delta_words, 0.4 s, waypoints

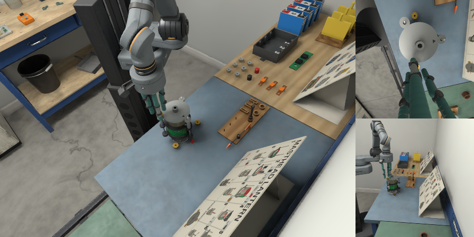R -145 633 535, 0 100 0, 97 0 -25, 35. Base. Camera 1667, -9 78 61, 99 12 0

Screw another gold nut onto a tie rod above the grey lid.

R right 20 up 30 away 10 ccw 34 tipleft 1 B500500500
